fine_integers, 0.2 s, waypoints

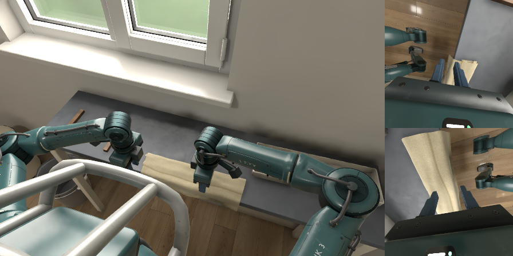R 418 -66 61, 1 0 -100, -100 3 -1, 54. L 394 171 67, 1 0 -100, 100 -4 1, 24. Base. Camera 67 -121 758, 61 17 -78, 29 -96 1
41838,-6640,6120,-21860,22508,-54,5413,39389,17116,6718,22649,21717,155,2372,0,0,0

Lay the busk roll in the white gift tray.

44136,-3738,5520,-21870,22504,-27,6405,39486,21112,7518,22673,21748,176,2372,-5,4,0
